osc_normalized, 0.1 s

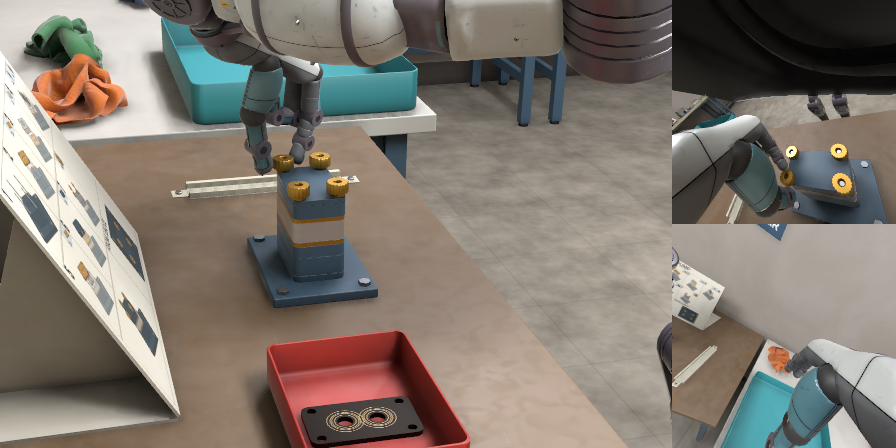R 545 -429 444, 0 0 -100, 100 0 0, 119, tips 21 -14 152, 30 130 154, 6 130 155. L 734 116 133, 1 0 -100, 77 64 1, 16, tips 20 -31 153, 23 -81 155, 9 -54 83. Camera 837 1342 585, -12 -91 -40, -99 13 1

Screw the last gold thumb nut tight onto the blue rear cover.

[0.000, 0.001, 0.000, 0.000, 0.000, 0.000, -1.00, 0.000, 0.000, 0.000, 0.000, 0.000, 0.000, 0.000, 0.000, 0.000, 0.003, -0.001, 0.000, 0.001, 0.000, 0.157, 0.76, 0.006, -0.007, 0.000, 0.000, 0.000, 0.000, 0.000, 0.004, 0.006]
